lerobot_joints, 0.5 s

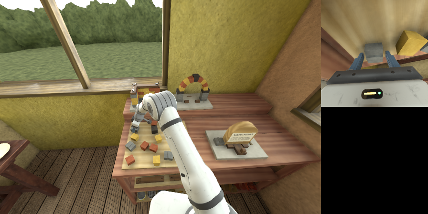R joints -36 54 81 28 35 -72, 578 447 40, 2 35 -94, -100 7 0, 65. Torso joints 531. Base. Head 8 39. Camera 8 162 753, 77 10 -63, 13 -99 0
{"j1.pos": -35.8, "j2.pos": 53.9, "j3.pos": 81.5, "j4.pos": 28.2, "j5.pos": 34.7, "j6.pos": -72.3, "grip.pos": 59, "t1.pos": 531.0, "forward.pos": 0.0, "left.pos": 0.0, "turn_left.pos": 0.0, "pan.pos": 7.7, "tilt.pos": 39.4}

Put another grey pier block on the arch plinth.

{"j1.pos": -35.8, "j2.pos": 54.5, "j3.pos": 81.3, "j4.pos": 28.5, "j5.pos": 34.3, "j6.pos": -72.7, "grip.pos": 36, "t1.pos": 531.0, "forward.pos": 0.2, "left.pos": 0.0, "turn_left.pos": 0.0, "pan.pos": 7.7, "tilt.pos": 39.4}
